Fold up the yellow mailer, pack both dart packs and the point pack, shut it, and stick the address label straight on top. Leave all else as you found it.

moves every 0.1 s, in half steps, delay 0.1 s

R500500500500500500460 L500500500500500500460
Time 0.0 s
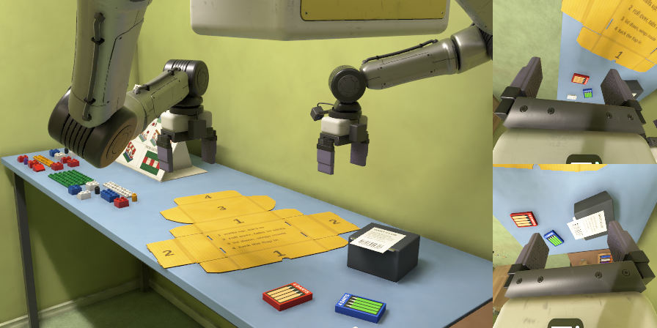C516 R551583540500600500578500563094e627509530 L468579530500600500578500563094e441541453

R473506496500490500460 L502508477500490500460
R429516491500476500460 L505518443500476500460
R399524484500468500500 L504528416500466500500
R392524485500464500500 L506530412500464500460
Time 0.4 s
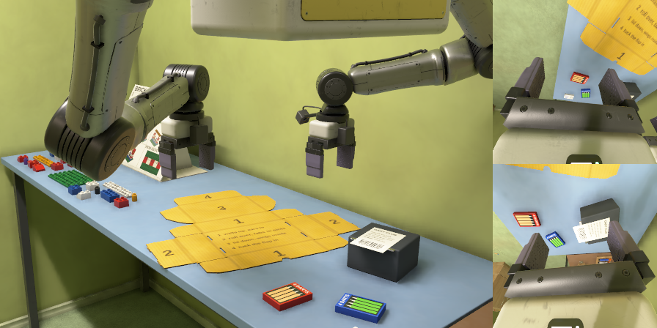C516 R538586538500600500568500574086e618522529 L469582519500600500567500574078e442547443

R397524489500464500460 L509530416500464500462
R395524488500464500463 L509528416500464500500
R396524487500464500500 L508528413498464499500
R396522487500464500500 L508530413498464499500
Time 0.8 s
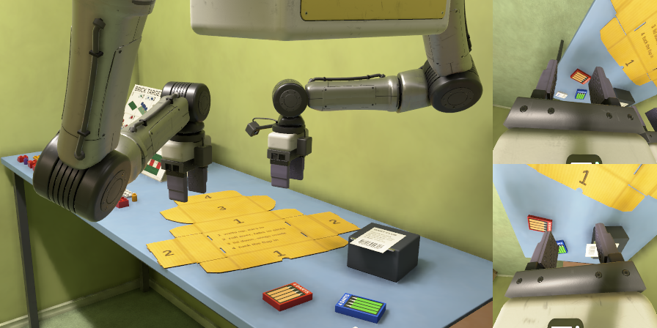C516 R516591536500600500545500589050e597536530 L471589501500600500545500589042e444555425

R396522487500464500500 L507530415500464500500e510520412
R397524485500464500500 L509528416500466500500e510514412
R396524487501464503500 L509528414500466500500
R398522487501464503500 L509530414500464500500
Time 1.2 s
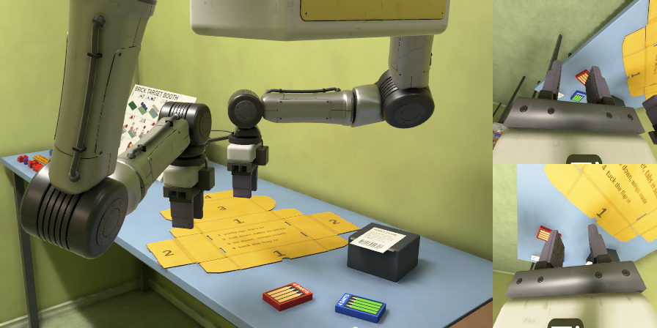C516 R493596533500600500519500598040e574543531 L473595482500600500519500598040e447559405

R398522487500464500500 L507530415500464500500
R394524486500466500500 L507528415500464500500
R394524486500466500500 L507528415498464499500
R399522486500464500500 L507528415498466499500e518484414
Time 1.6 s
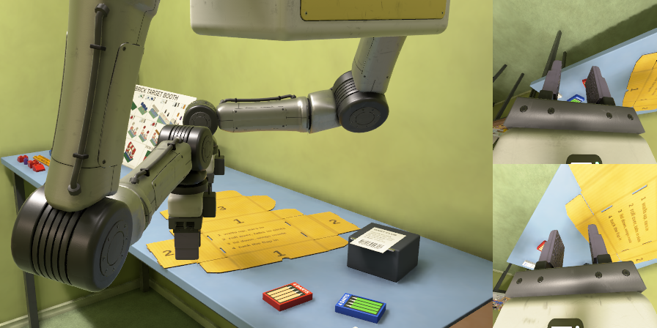C516 R470602530501600500492500600040e551544530 L474601463500600500492500600040e453558385

R425516491499474502500 L505520438500474500500e510486436
R465506495499488502500 L503510470
R497502501502498501500
hold
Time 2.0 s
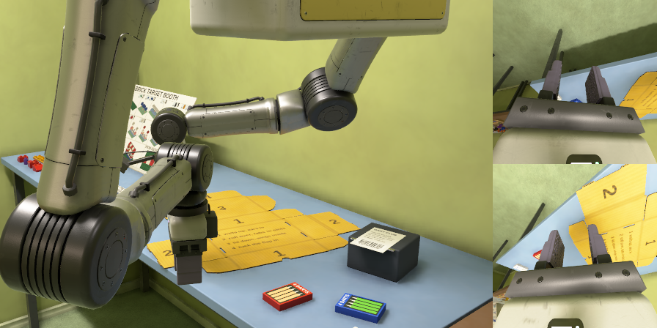C516 R460604528500600500480501598040e540543528 L475604455500600500480500598040e454556376

hold
B501500498
B504500492
B508500484
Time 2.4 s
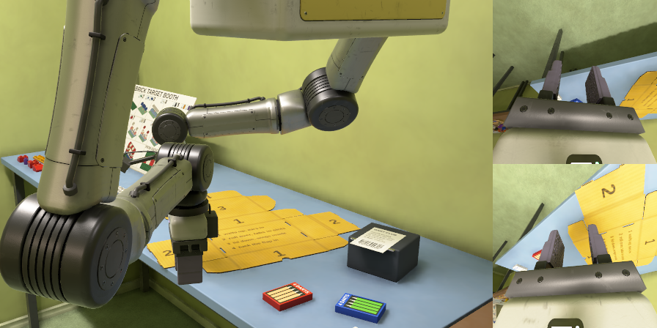C516 R461604529500600500481500598040e541543528 L475604455500600500481500598040e454556376

B512500476
B515500468
B519501461
B523502454
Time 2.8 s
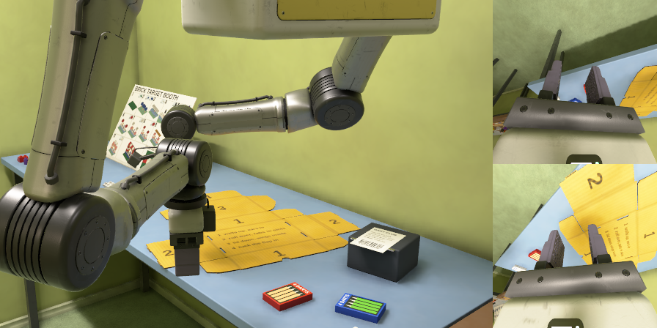C516 R466604540500600500490500600040e546543532 L473604465500600500491500600040e445556389

B527503447
B531504441
B534506436
B537509431
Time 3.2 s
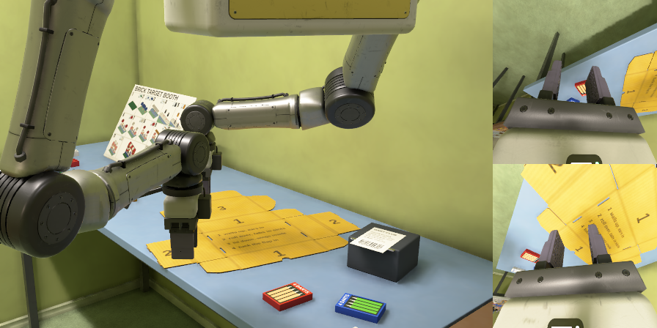C516 R477604558500600500508500600040e554543536 L471604483500600500508500600040e429556413

B540511427
B542514424
B543518420
R498500499 B543521418
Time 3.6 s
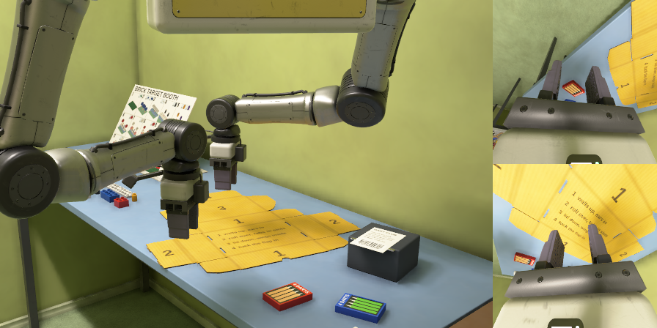C516 R491604577500600500531500595040e561543538 L468604506500600500531500595040e411556447

B543524418
B542526417
B539529417
B536531418
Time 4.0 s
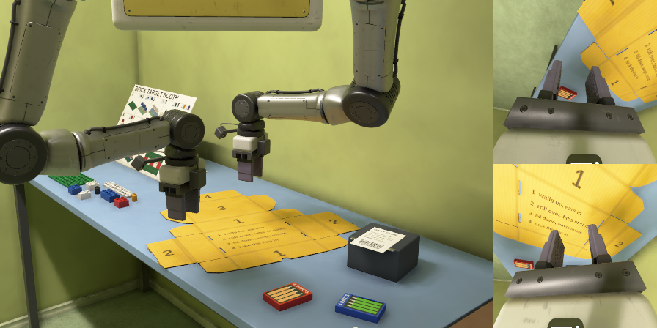C516 R504604591500600500551500586040e564543538 L466604526500600500551500586040e400556476

B534532421
B530532424
B526532427
B523531431
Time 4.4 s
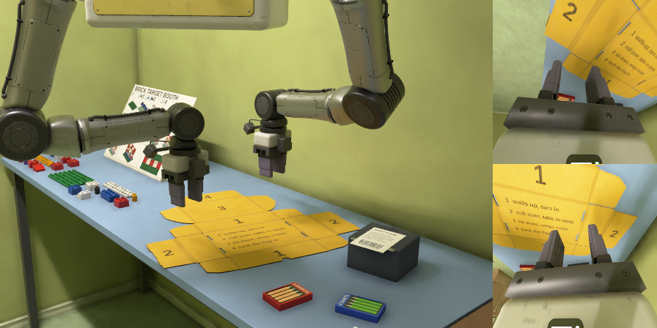C516 R520604599500600500571500570040e563543532 L466604547500600500572500570040e388556521

B520529436
B515527441
B512525447
B510522454
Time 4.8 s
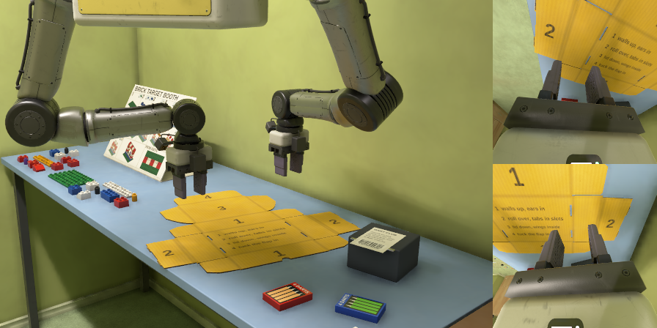C516 R529604600500600500583500556040e560543525 L467604558500600500583500556040e386556547

B508518461
B506514468
B504511476
B502508484
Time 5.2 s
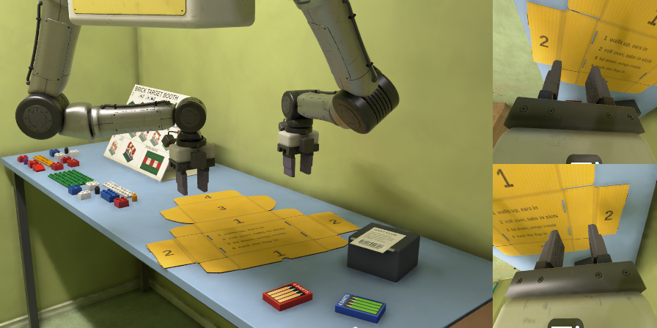C516 R534604599500600500588500547040e557543521 L468604563500600500588500547040e386556560

B501504492
hold
hold
hold
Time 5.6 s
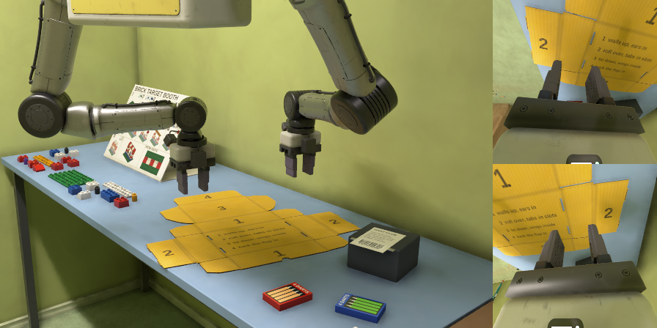C516 R535604598500600500589500546040e556543521 L468604564500600500589500546040e386556562

hold
hold
R506542496500502500500 L504542500500502500500
R511586492500504500500 L506586501500504500500
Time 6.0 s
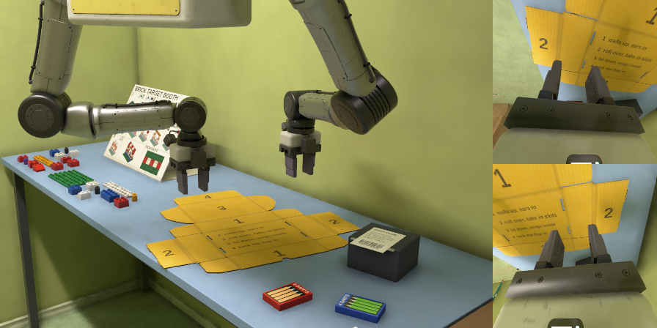C516 R535605598500600500589500546040e556543521 L468605564500600500589500546040e386556562

R512604488500504500500 L507602499500504500500
R511596490500504500500 L506594501502504501500e524506500
R508558493 L504558502e515504505
L502518501
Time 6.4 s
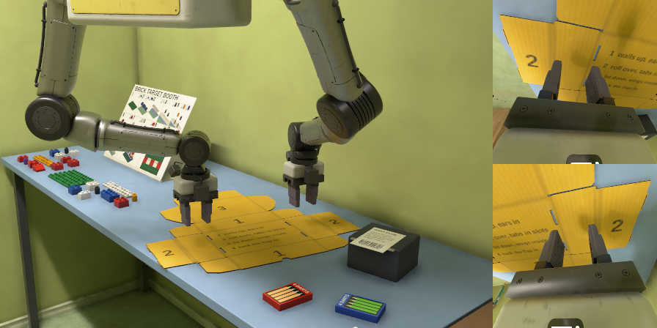C516 R537626596500600500590500543040e549546523 L469626564499600500590500543040e391558561

hold
R500500500
R500506500 L500504500
R500526500 L500524500
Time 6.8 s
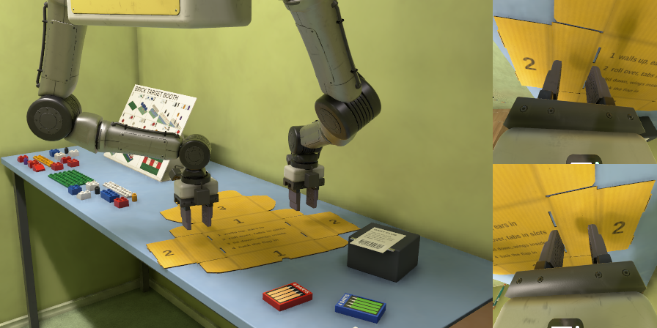C516 R537626596500600500590500543040e549546523 L469626564500600500590500543040e391558561

R502546501 L500544500498500499500
R500544500 L500544500
R500532500 L500532500
R500524500 L503522499
